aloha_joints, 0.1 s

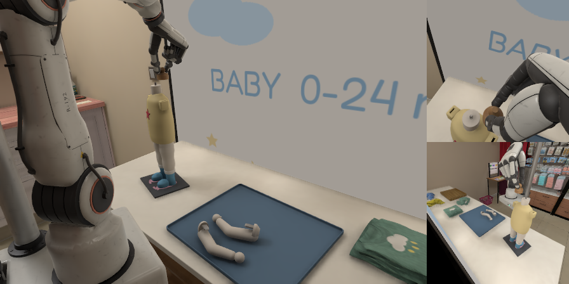R joints -44 -5 95 -19 58 27, 457 436 496, -12 38 -92, 98 19 -4, 6, tips 21 47 176, 22 85 178, 9 64 89, -14 60 80, -31 59 72. Torso joints 567. Base. Camera 40 -557 618, 49 79 -37, 84 -55 -6
[-0.771, -0.091, 1.659, -0.324, 1.009, 0.475, 0.04, 0.021, 0.047, 0.176, 0.022, 0.085, 0.178, 0.009, 0.064, 0.089, -0.014, 0.060, 0.080, -0.031, 0.059, 0.072, 0.567, 0.000, 0.000, 0.000]

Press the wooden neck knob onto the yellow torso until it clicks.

[-0.867, -0.048, 1.607, -0.460, 1.040, 0.674, 0.00, 0.022, 0.059, 0.173, 0.024, 0.074, 0.174, 0.009, 0.064, 0.089, -0.014, 0.060, 0.080, -0.030, 0.059, 0.072, 0.567, 0.000, 0.000, 0.000]
